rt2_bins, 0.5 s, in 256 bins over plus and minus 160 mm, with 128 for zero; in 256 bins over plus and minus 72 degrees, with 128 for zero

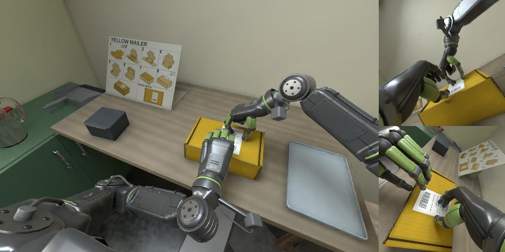R 514 22 956, -6 -1 -100, 16 99 -2, 31, tips 15 24 125, 24 72 126, 6 68 125, -10 40 66, -22 39 60. L 421 44 983, 82 1 -57, -56 -3 -82, 31, tips 15 -23 125, 21 -69 125, 4 -69 125, -12 -70 121, -27 -72 109. Base. Head 22 43. Camera 97 31 1351, 68 28 -68, 38 -93 0

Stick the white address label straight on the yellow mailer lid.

0 117 128 142 128 128 128 171 128 128 128 128 126 128 129 122 126 128 128 128 128 128 128 152 185 144 128 128 136 174 128 128 128 128 128 128 128 128 128 128 128 128 128 128 128 128 128 128 128 128
